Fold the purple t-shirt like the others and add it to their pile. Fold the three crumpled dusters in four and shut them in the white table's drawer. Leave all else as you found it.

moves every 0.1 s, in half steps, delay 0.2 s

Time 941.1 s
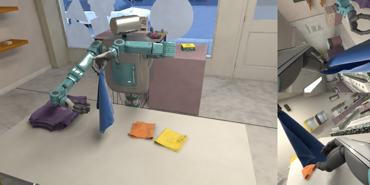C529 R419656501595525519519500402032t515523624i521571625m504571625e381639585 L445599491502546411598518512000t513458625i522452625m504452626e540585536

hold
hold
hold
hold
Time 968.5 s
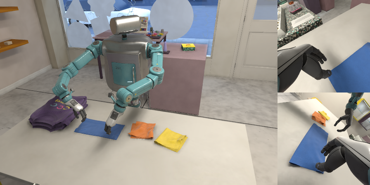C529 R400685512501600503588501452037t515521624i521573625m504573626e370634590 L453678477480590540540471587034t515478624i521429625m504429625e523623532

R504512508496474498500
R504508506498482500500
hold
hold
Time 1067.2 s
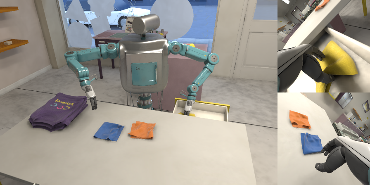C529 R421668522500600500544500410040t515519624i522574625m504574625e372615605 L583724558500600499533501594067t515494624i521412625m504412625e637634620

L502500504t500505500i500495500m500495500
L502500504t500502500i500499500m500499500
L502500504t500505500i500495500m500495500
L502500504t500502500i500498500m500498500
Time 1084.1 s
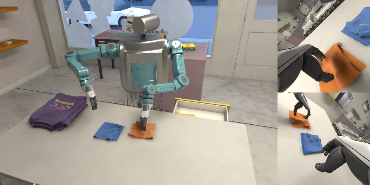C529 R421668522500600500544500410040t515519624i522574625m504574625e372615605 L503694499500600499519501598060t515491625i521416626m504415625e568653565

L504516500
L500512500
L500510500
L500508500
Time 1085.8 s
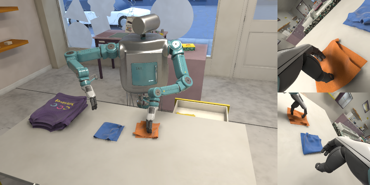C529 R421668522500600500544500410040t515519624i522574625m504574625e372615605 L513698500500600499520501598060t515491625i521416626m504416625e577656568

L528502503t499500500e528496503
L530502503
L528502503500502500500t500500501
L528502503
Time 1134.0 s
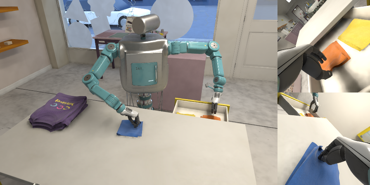C529 R489698509515599497597485479000t512548622i521545624m502549624e412646566 L631710559500600500533500594040t515481624i521426626m504426626e641617636

R534502509
R534504507
R534502507500502500500e514498490
R532502509
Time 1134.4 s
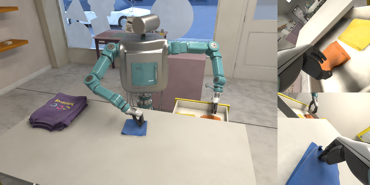C529 R496698510515599496596484478000t512548622i521545624m502549624e415647565 L631710559500600500533500594040t515481624i521426626m504426626e641617636

R532504509
R534502509
R534502509500502498500
R534502509
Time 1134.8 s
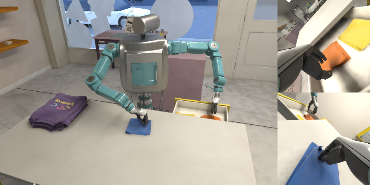C529 R503698512515599496596484477000t512548622i521545624m502549624e419647563 L631709559500600500533500594040t515481624i521426626m504426626e640617637

R534502509
R534502509
R534504507500502500500
R534502507
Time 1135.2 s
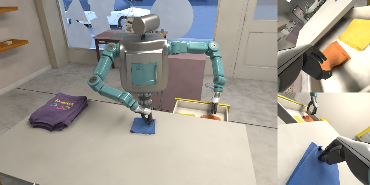C529 R510698514516599496596483476000t512548622i521545624m502549624e422648562 L631710559500600500533500594040t515481624i521426626m504426626e640617637

R532502509
R532504509500502498500
R534502509
R534502509
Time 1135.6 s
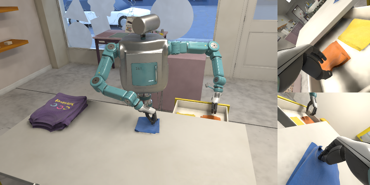C529 R517698516516599496595483475000t512548622i521545624m502549624e427649561 L631710559500600500533500594040t515481624i521426626m504426626e640617637

R534504507
R526502505
R510502502500502500500
hold
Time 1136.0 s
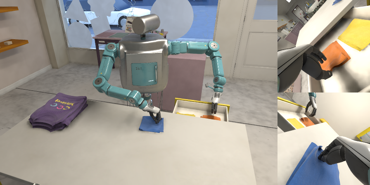C529 R524698517517598496595482475000t512548622i521545624m502549624e432650560 L631710559500600500533500594040t515481624i521426626m504426626e640617637

hold
R502504500
R512504506
R524502513500502500500e512500498
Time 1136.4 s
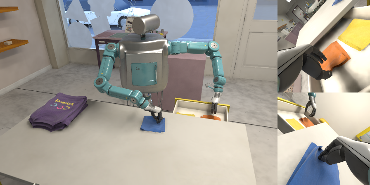C529 R525698517517598495595482474000t512548622i521545624m502549624e432650560 L631710559500600500533500594040t515481624i521426626m504426626e640617637

R529502515500504498500e516502499
R531502515500504498500
R531502517
R531504515500504500500
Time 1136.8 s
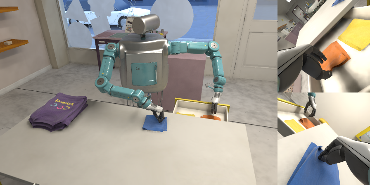C529 R530698520518598495594482472000t512548622i521545624m502549624e435650560 L631710559500600500533500594040t515481624i521426626m504426626e641617637

R531504515500504498500
R529502515500504498500
R529502517500504498500
R531502515500504500500
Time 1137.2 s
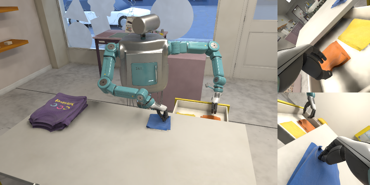C529 R536698523518598494593481470000t512548622i521545624m502549624e439652561 L631710559500600500533500594040t515481624i521426626m504426626e641617637

R531502515500504500500
R529504515
R529502517500504498500
R529502515500504498500
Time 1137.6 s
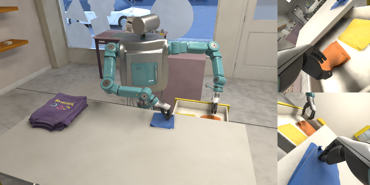C529 R543698526519598493592480467000t512548622i521545624m502549624e444654561 L631710559500600500533500594040t515481624i521426626m504426626e641617637

R531502515500504498500
R532504513
R530502511500504498500
R528502507
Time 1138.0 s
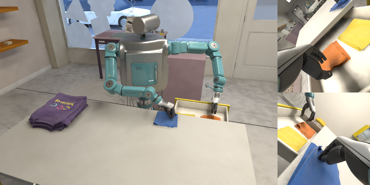C529 R548698529519598493591479465000t512548622i521545624m502549624e448655563 L631710559500600500533500594040t515481624i521426626m504426626e641617637

R530504505500504500500
R530502503
R528502503498504498500e524494501
R528502503e522492499
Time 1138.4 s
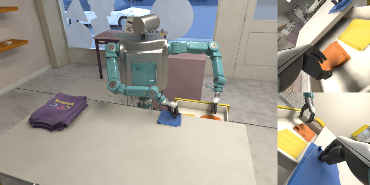C529 R556698531520598492590478463000t512548622i521545624m502549624e455656564 L631709559500600500533500594040t515481624i521426626m504426626e641617637

R528502503500504498500e524492497
R530502503e526492499
R530502503500502498500e526490499
R530504503498504498500e526490501
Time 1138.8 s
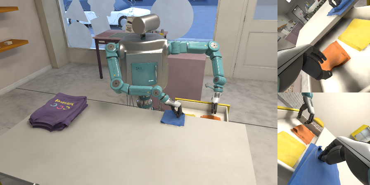C529 R562698531521597491589477461000t512548622i521545624m502549624e461654564 L631710559500600500533500594040t515481624i521426626m504426626e640617637

R528502503e526490501 L500500500
R528502505500504498500e526490503
R530502505e528490503
R530502503500502498500e528490503
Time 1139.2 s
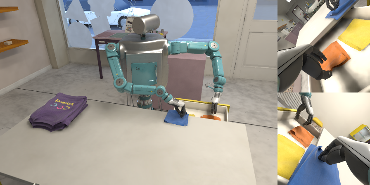C529 R568698532522597490588476459000t512548622i521545624m502549624e466652564 L631709559500600500533500594040t515481624i521426626m504426626e641617637

R528504503500504498500e528490503
R528502503e530490505
R530502503498502500500e530492509
R528502503498502498500e530496513
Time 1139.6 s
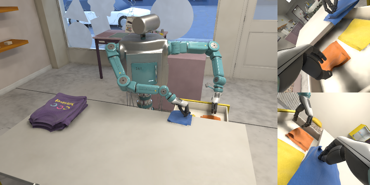C529 R573698533523597489587475457000t512549622i521545624m502549624e471650564 L631709559500600500533500594040t515481624i521426626m504426626e641617637

R516502503e518500509
R506502502500502500500
hold
hold
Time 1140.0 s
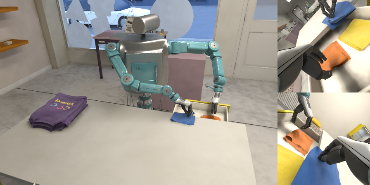C529 R578698533523596488586474456000t512549622i521545624m502549624e476649566 L631709559500600500533500594040t515481624i521426626m504426626e641617636

hold
hold
hold
hold
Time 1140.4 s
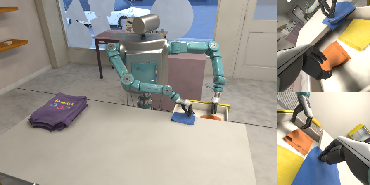C529 R579698533523597488586474456000t512549622i521545624m502549624e476649566 L631709559500600500533500594040t515481624i521426626m504426626e641617637

hold
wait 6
R496484498 L500496500e498506510
R492468496 L500492500e498508512
R486458496e477480475 L498490500e498508512
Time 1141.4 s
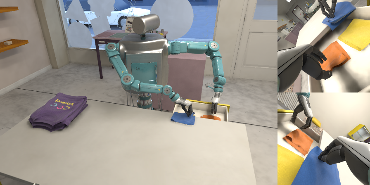C529 R578698534523597488586474456000t512549622i521545624m502549625e476649566 L631709559500600500533500594040t515481624i521426626m504426626e640617637

R476460497e469472469 L496490500498500500500i500499500m500499500e496508514
R456466496502502502500t506519490i498487493m503493496e453478468 L492490500492500502500e493512522
R440472496504504504500t504505498i499498498m502498498e441490474 L486490500488500504500t500501500i500499500m500498500e491520530
R426478495504506504500t503489502i501511501m501506500e431496478 L480492499484500505500e487528536
